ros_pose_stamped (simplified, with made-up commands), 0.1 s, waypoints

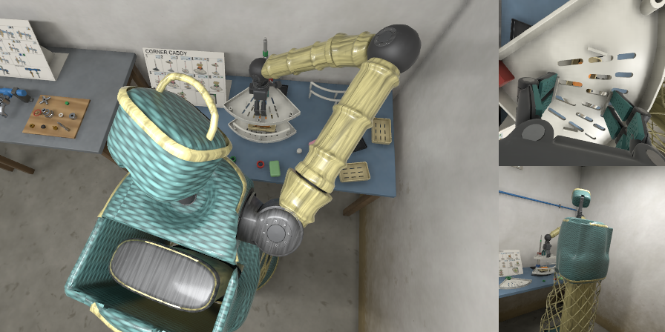R 619 9 237, 1 -1 -100, -98 -18 -1, 90. Base. Camera -36 -225 1297, 31 17 -94, 32 -94 -6
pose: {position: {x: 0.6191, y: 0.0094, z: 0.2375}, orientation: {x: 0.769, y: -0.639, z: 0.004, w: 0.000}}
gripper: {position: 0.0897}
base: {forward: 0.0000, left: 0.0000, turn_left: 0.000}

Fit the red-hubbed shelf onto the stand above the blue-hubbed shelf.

pose: {position: {x: 0.6172, y: 0.0089, z: 0.2314}, orientation: {x: 0.769, y: -0.639, z: 0.009, w: -0.008}}
gripper: {position: 0.0747}
